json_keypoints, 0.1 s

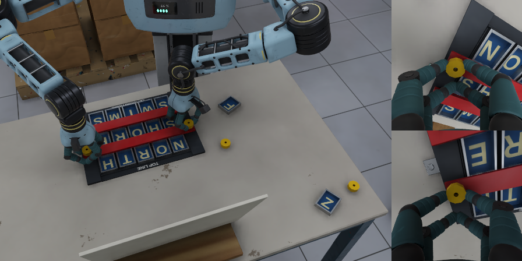R 458 -256 41, 0 0 -100, -9 100 0, 20, tips 18 -19 130, 19 17 131, -19 5 125, -19 -5 125. L 338 11 40, 0 1 -100, 69 -72 -1, 18, tips 19 15 129, 19 -19 130, -19 -5 126, -19 4 126. Base. Camera 1065 32 900, -63 1 -78, 1 100 0
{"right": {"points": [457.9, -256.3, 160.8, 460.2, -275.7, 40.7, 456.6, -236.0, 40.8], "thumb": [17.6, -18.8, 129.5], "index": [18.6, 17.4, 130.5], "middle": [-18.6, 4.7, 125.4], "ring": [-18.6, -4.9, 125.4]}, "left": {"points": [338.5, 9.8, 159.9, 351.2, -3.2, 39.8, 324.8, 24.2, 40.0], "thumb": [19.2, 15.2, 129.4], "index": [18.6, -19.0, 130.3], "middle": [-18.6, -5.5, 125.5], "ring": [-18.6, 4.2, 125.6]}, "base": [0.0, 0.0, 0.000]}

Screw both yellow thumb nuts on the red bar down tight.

{"right": {"points": [454.4, -264.4, 162.0, 451.8, -273.7, 41.9, 457.9, -254.7, 42.0], "thumb": [18.1, -13.8, 127.6], "index": [18.1, 8.9, 127.0], "middle": [-18.6, -0.3, 122.4], "ring": [-18.6, 0.1, 122.4]}, "left": {"points": [332.4, 11.3, 161.4, 335.7, 2.9, 41.3, 328.7, 21.6, 41.5], "thumb": [19.2, 10.8, 127.4], "index": [18.6, -11.0, 126.8], "middle": [-18.6, -1.0, 122.6], "ring": [-18.6, -0.3, 122.6]}}
